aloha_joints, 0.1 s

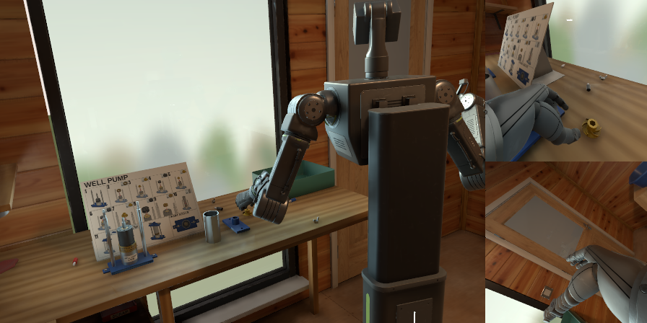R joints -12 25 58 131 77 -56 77, 400 -434 460, 75 65 12, 66 -74 -16, 81, tips 13 -10 103, 18 89 104, 3 90 105, -11 90 102, -24 88 86. L joints -8 26 -10 103 -21 -61 118, 486 344 68, 61 -14 -78, -22 -97 0, 24, tips 13 -14 104, 13 -65 105, 5 -37 62, -8 -34 55, -18 -33 50. Torso joints 893. Base. Camera -973 601 656, 95 -17 -26, -20 -98 -8
[-0.134, 0.456, -0.178, 1.805, -0.360, -1.070, 2.051, 0.30, 0.013, -0.014, 0.104, 0.013, -0.065, 0.105, 0.005, -0.037, 0.062, -0.008, -0.034, 0.055, -0.018, -0.033, 0.050, -0.215, 0.428, 1.010, 2.291, 1.349, -0.984, 1.340, 1.00, 0.013, -0.010, 0.103, 0.018, 0.089, 0.104, 0.003, 0.090, 0.105, -0.011, 0.090, 0.102, -0.024, 0.088, 0.086, 0.893, 0.000, 0.000, 0.000]

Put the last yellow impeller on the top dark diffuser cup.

[-0.112, 0.442, -0.192, 1.760, -0.375, -1.041, 2.056, 0.30, 0.013, -0.014, 0.104, 0.013, -0.065, 0.105, 0.005, -0.037, 0.062, -0.008, -0.034, 0.056, -0.018, -0.033, 0.050, -0.215, 0.427, 1.011, 2.291, 1.351, -0.984, 1.339, 1.00, 0.013, -0.010, 0.103, 0.018, 0.089, 0.104, 0.003, 0.090, 0.105, -0.011, 0.090, 0.102, -0.024, 0.088, 0.086, 0.893, 0.000, 0.000, 0.000]
